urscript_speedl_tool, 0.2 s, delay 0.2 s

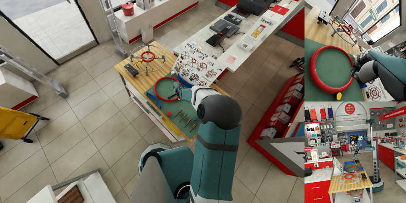R 192 745 435, 10 99 14, -5 -13 99, 0, tips 15 47 120, 21 56 123, 4 54 122. Base. Head 77 66. Camera 921, 0 91 41, 100 0 0

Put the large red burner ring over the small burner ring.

speedl(in_tool([0.015, -0.019, 0.072, 0.09, 0.05, 0.03]), a=5)
rq_move(168)
set_thumb([0.000, -0.067, 0.001])
set_index([0.000, 0.061, 0.004])
set_middle([0.000, 0.068, 0.004])
set_base([0.000, 0.000, 0.00])
set_head([0.00, 0.00])
